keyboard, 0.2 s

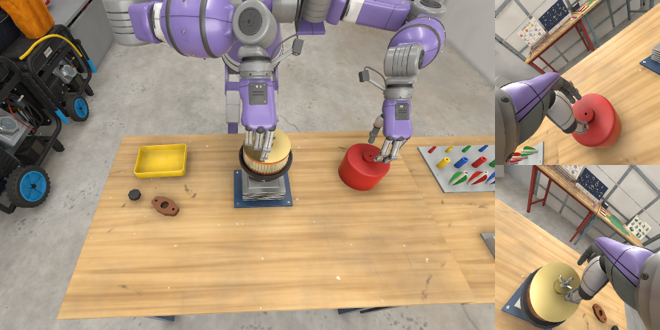R 35 395 344, 0 100 0, 3 0 -100, 43, tips 14 6 124, 15 84 125, 6 43 75, -10 40 66. L 358 504 422, 0 100 0, -4 0 100, 50, tips 15 -14 124, 24 -79 125, 6 -79 125, -10 -40 66. Base. Camera 631, 1 81 59, 100 -1 0

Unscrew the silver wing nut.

R> d1 w4 x3 thumb 1 2 0
